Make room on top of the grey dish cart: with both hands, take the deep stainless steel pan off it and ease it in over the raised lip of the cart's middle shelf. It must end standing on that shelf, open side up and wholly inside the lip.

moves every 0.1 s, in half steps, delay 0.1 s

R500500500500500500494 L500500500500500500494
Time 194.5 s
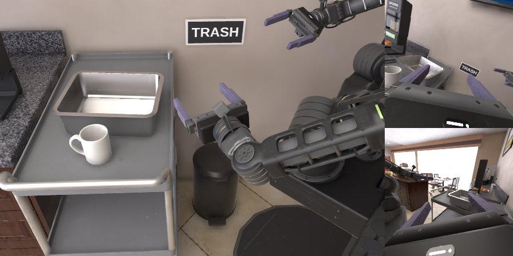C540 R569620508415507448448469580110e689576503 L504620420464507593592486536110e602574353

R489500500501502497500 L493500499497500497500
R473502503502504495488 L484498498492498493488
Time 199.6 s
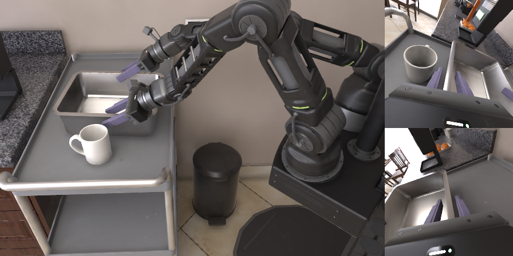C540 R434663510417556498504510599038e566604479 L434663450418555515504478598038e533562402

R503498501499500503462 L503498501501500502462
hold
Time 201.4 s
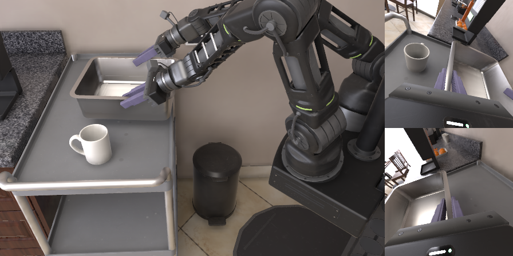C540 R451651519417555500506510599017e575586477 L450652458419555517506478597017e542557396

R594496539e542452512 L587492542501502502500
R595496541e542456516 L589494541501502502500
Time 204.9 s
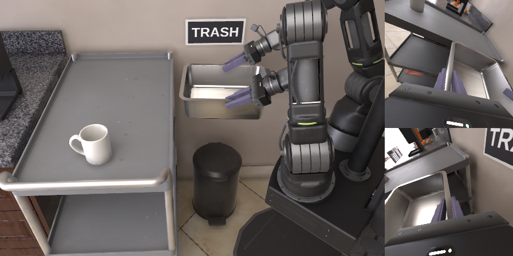C540 R531678550417555499506511599017e613580495 L530678489418555517505478597017e561577426

R503536497e501540502 L501536497e501540502
R503534497e501540502 L501534497e501540502
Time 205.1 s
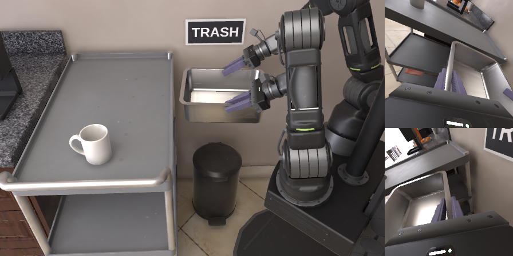C540 R532682550417555499506510599017e613584495 L530682489418555517505478597017e561582426

R501534497e501540502 L499534498e500540500
R501536497e501540502 L500536500e501540502
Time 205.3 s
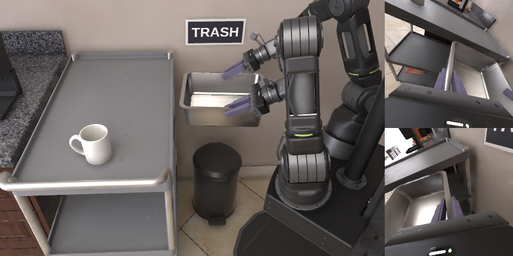C540 R532687550417555499506511599017e613589495 L530687489418555517505478597017e561586426

R501536497e498540501 L502536499e502540504
R503534497e500540500 L502536499e501540502
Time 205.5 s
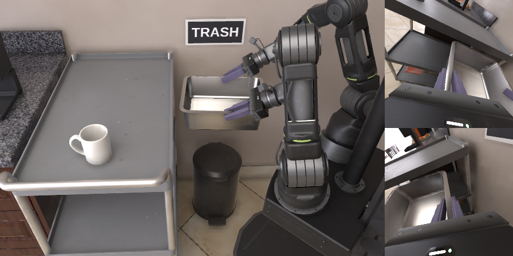C540 R532691550417555499506511599017e614593495 L530691489418555517506478597017e561591426

R503536497e500540500 L501538497e501540502
R500536496e501540502 L501536497e501540502
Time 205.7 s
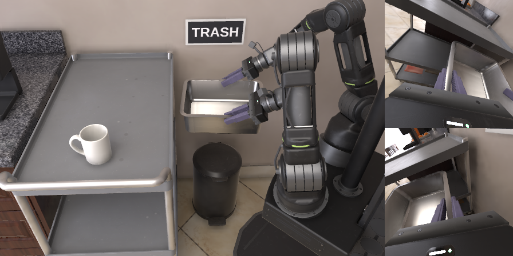C540 R532695550417555500506510599017e613598495 L530696490418555517506478597017e561595426

R501534497e501540502 L500534500e501540502
R502532499e502540499 L500534500e502540499
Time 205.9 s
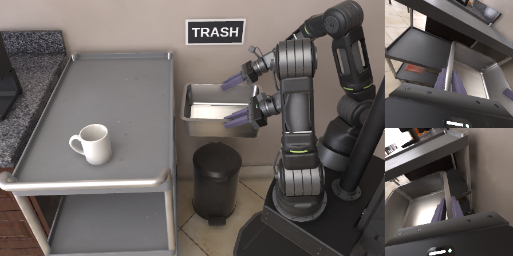C540 R532700550417555499506511599017e613602495 L530700489418555517505478597017e561599426

R503536497e500540500 L501536497e502540499
R503538497e499540503 L501538497e502542504
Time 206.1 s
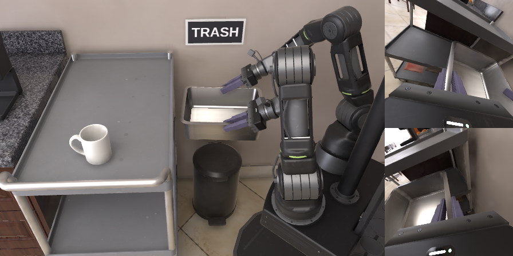C540 R532705550417555499506510599017e614609495 L530705489418555517505478597017e561606426

R501538497e499540503 L499538498e500540504
R501534497e500540500 L499534498e500540500
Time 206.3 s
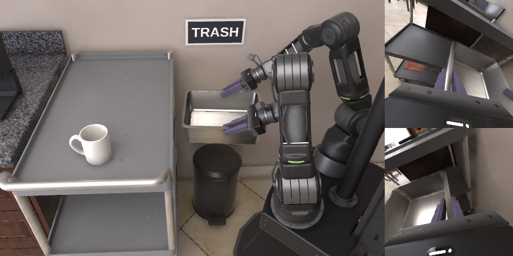C540 R532709550417555499506511599017e613611495 L530709489418555517506478597017e561608426

R501534497e500540500 L502536499e501540502
R501534497e501540502 L502536499e501540502
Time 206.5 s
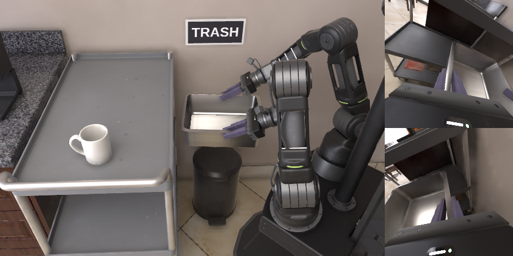C540 R532714550417555499506511599017e613618495 L530714489418555517505478597017e561615426

R501536497e501540502 L500536500e501540502
R503534497e500540500 L499534498e500540500
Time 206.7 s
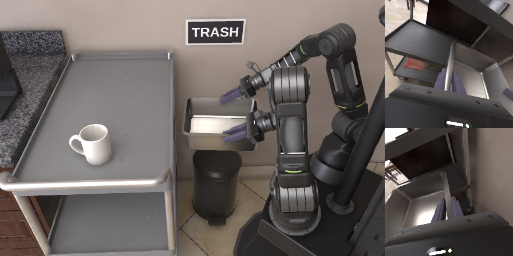C540 R532718550417555499506510599017e613620495 L530718489418555517505478597017e561617426

R503536497e500540500 L501536497e501540502
R501536497e501540502 L501536497e501540502
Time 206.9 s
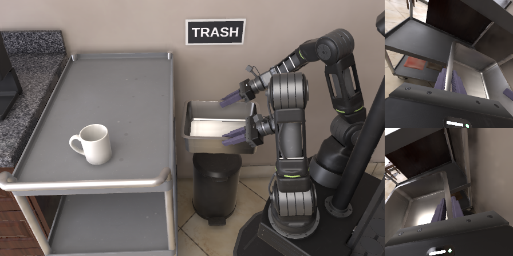C540 R532723550417555499506511599017e613627495 L530723489418555517506478597017e561624426

R501534497e501540502 L500536500e501540502
R501530497e504538498 L500530500e501538497
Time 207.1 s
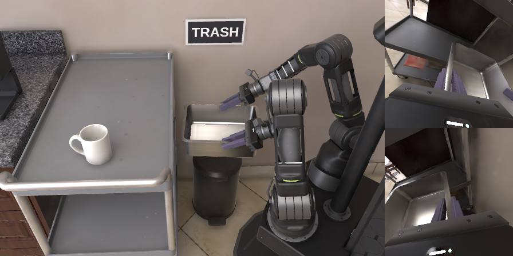C540 R532727550417555499506511599017e613629495 L530727489418555517505478597017e561626426

R501524497e507536497 L501524497e500538491
R501516497e505526498 L502516499e500528496
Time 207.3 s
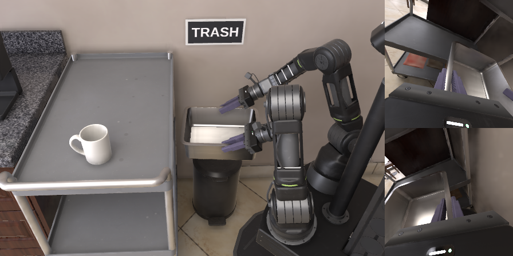C540 R532731550417555499506511599017e614635495 L530731489418555517505478597017e561632425

R501508497501498502500e500514500 L502510499e501516502
Re496504502
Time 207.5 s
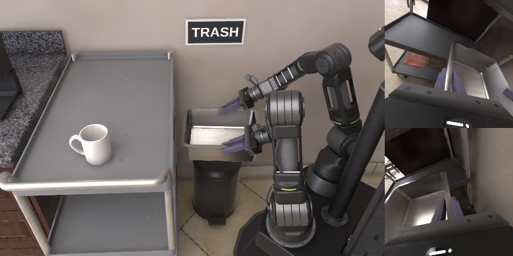C540 R532732550417555499506511599017e615636494 L530732489418555517505478597017e561634424

hold
hold
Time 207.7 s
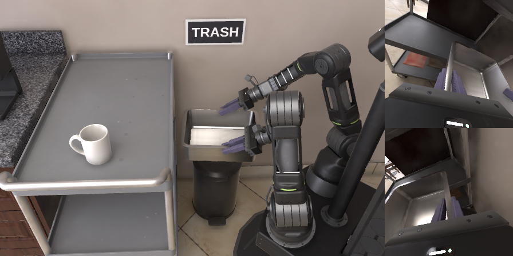C540 R532732550417555499506510599017e614637494 L530732489418555517505478597017e561634425

hold
hold
R493506494 L490508498e507502506
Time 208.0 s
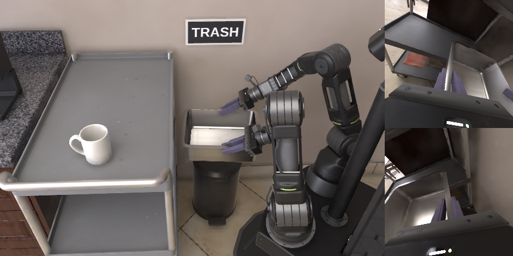C540 R532732550417555499506510599017e614637494 L530732489418555517505478597017e561634425

R480514494501498502500 L478516495499500503500e510502508
R458516488 L458518490500498504500e500504509
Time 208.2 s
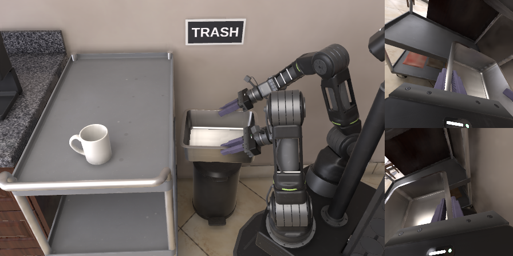C540 R530734550416555500506510599017e613637495 L529734489418555517506478597017e561634425

R438516484499496503500 L441516485500498504500e485504505
R420512479499496503500 L423514480e474502496
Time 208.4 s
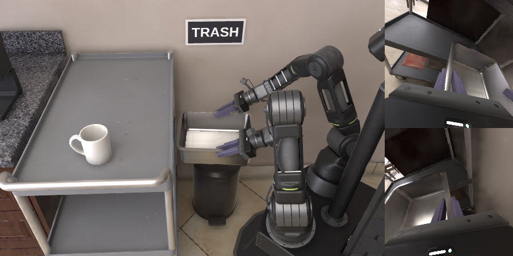C540 R524736549416554499506510599017e609639495 L523736488417554517505477597017e561635426

R411508477501496502500 L415510477499498503500e472502491
R406504472501494502500 L412508474499496503500e469504485
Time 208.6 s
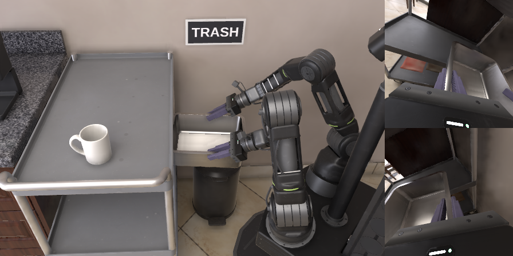C540 R515738547415553499505510599017e603642494 L514738486417553517505477597017e559635425

R405502470 L413504471e463506481
R406500468500494500500 L412502470499496503500
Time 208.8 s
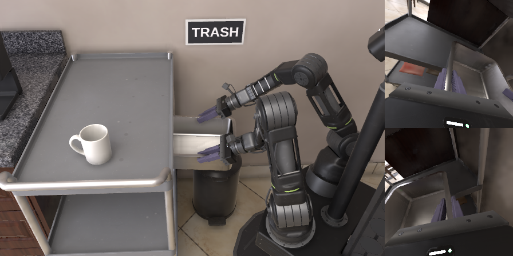C540 R504739544415553498504510599017e598645493 L504739483417553516504477597017e555635423

R406498468 L414500469
R408498467501494502500 L414498469498496501500
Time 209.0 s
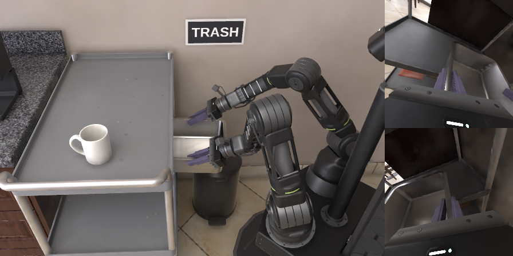C540 R494740541416554497503510599017e593648491 L494740480417553515503477597017e551635420

R407494465e457538487 L413496467
R409494464501494502500e456540485 L414496464499496503500
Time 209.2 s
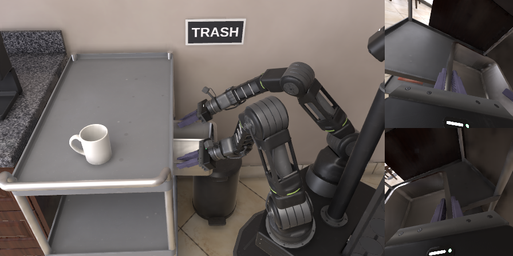C540 R481740536416554496502510599017e586654488 L482740475417553514502477597017e546636415

R408494462e458542490 L416496463
R411494463501494502500e462546493 L417496463499496503500
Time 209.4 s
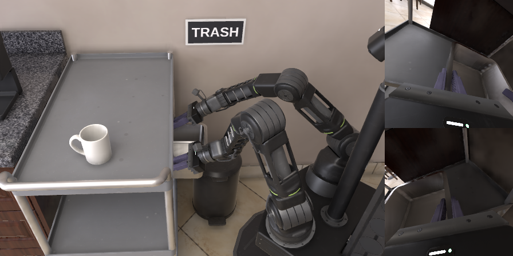C540 R473740533416554496501510599017e583656487 L474740472416553514501477597017e545636414

R410492461e462550493 L417496463498496501500
R412492461499494503500e463554495 L417496461498496501500
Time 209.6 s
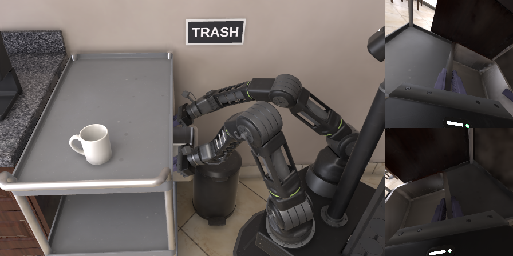C540 R463740529416554495500510599017e579661486 L465740468416553513500477597017e543637412

R409492460500494504500 L418496460
R412494461 L420498459499496503500
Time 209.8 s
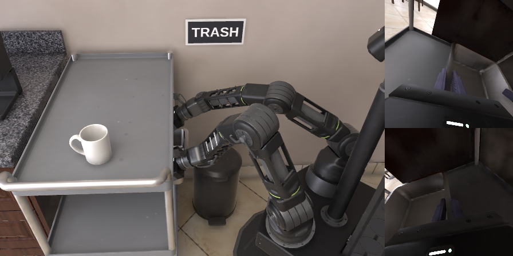C540 R452740524416554494499510599017e575667485 L455740464416553512499477597017e541637411

R417496463 L424502462498496501500
R426508467502496504500 L432512465
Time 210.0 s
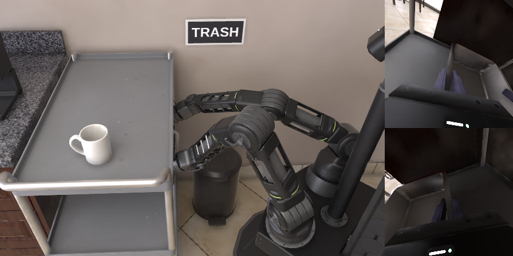C540 R443741520416554493498510599017e571674484 L446740459416553511498477597017e538638410

R437520471 L445526470498496501500
R459528481500496504500 L464532479
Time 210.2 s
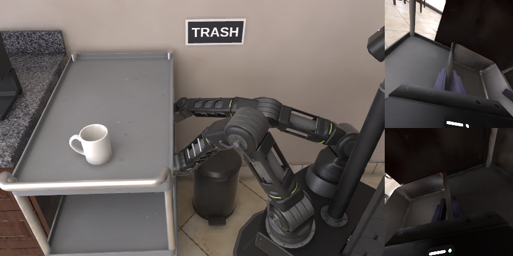C540 R433744515417555492497510599017e566688486 L437744455416553510497477597017e533641412

R477528488 L482532489
R491518495 L493524494
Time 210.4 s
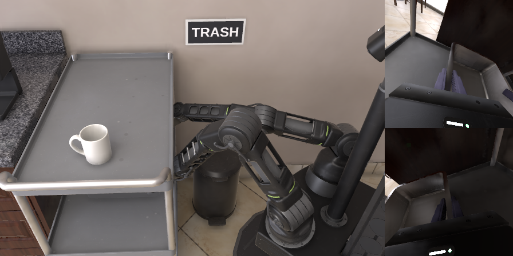C540 R431748514416554492497510599017e565692487 L435747453415552510497477597017e532643413

R497510499 L499516498
R500500500
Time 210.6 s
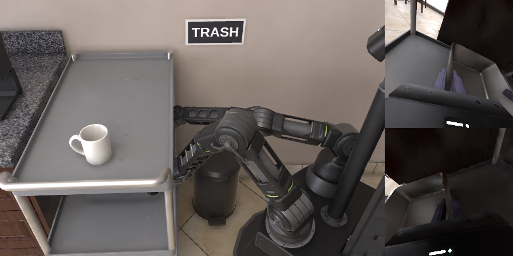C540 R430750514416554492497510599017e564696488 L434750453415552510497477597017e529644415

hold
hold
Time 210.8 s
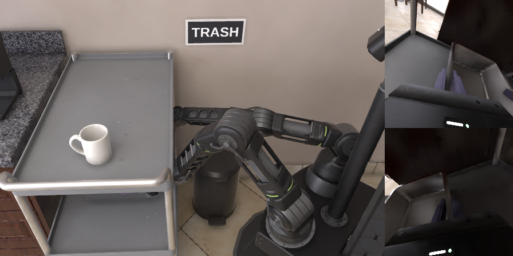C540 R430750514416553492496510599017e564697488 L434750453415552509497477597017e529645416

R502500499500498500521 L502502499499500498521
hold
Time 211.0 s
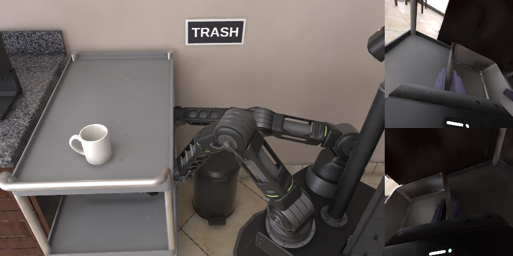C540 R430750514416553492496510599017e564697488 L434750453415552509497477597017e529645416

hold
R504500500
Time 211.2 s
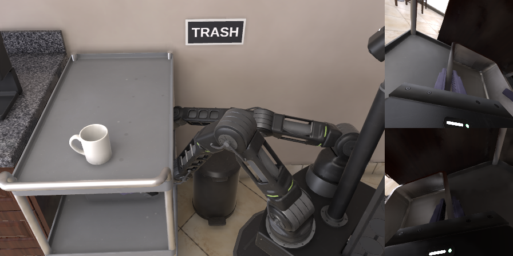C540 R430750513416553491496510599026e564698489 L434750453415552509496477597017e529645416

hold
hold
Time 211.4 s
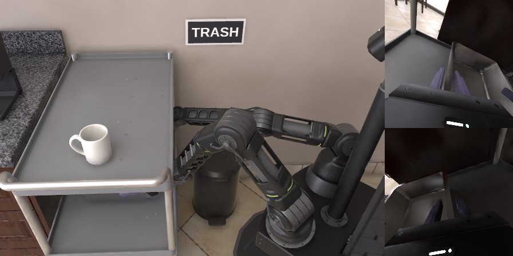C540 R430751514416553491496510599038e564698489 L434751453415552509496478597034e529645416

hold
hold
R510492502 L508492499
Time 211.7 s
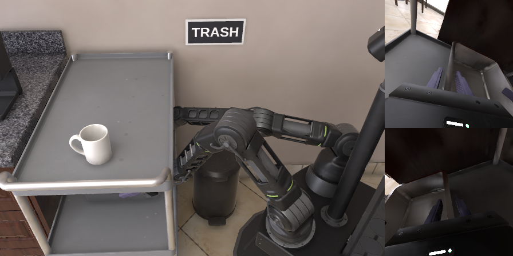C540 R430751513416553491496510599038e564698489 L434751453415553509496478597038e529645416

R521482504 L521484497
R538470507e509434476 L534472493499500498500
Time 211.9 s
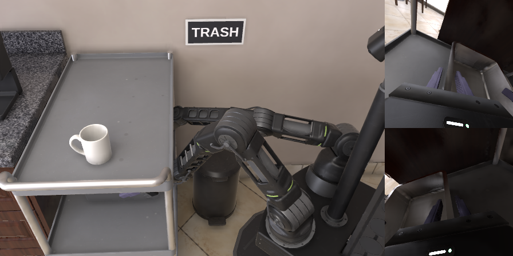C540 R430750514416553491496510599038e565696488 L435750453415553509496478597038e529645415

R558462511499500498500e519414474 L547462488
R573460522 L552460479499500498500
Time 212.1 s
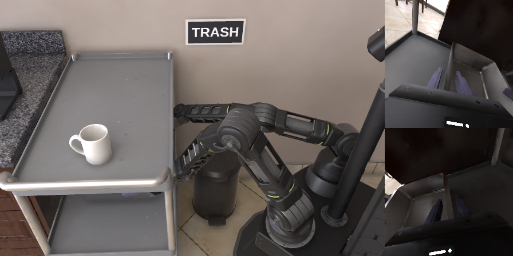C540 R434747515416553491496510599038e566689486 L438748452416553509496478597038e532642413

R583466533500500496500 L547464468
R585476543 L536474458501500497500
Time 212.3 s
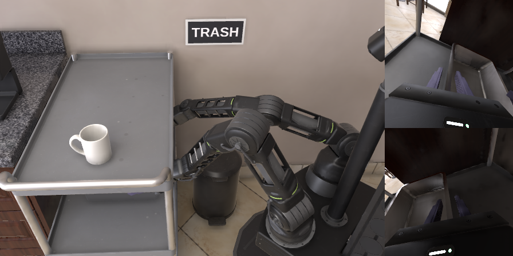C540 R444742518416553491496510599038e571673484 L445742449416554509496478598038e538638403

R585482552e535444515 L524482452
R579490554e531460519 L516488449
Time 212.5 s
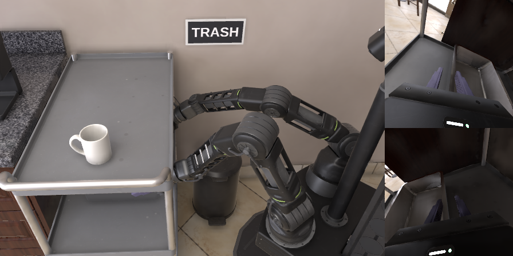C540 R451740522417554491496510599038e573669485 L448740445417554509496478597038e540637400

R572494553e526470523 L511494451
R558498546e519480522 L506496460
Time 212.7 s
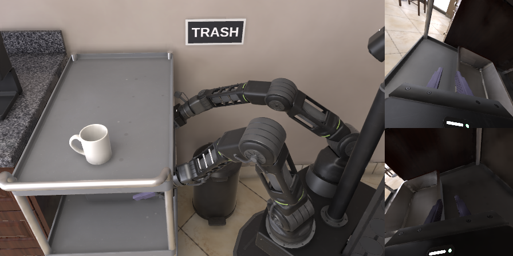C540 R460739527417554491496510599038e577664487 L450739440417555509496478597038e542636394

R542498534e512488517 L503496472
R524500520 L503498481
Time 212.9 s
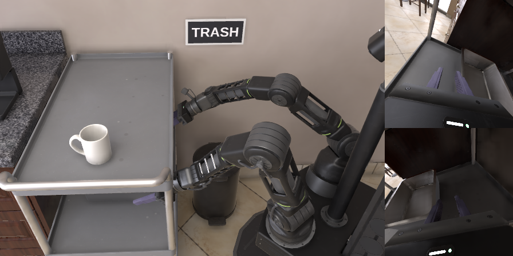C540 R466739533417555491496510599038e579661489 L451739435417555509496478597038e544636390

R510498508
hold
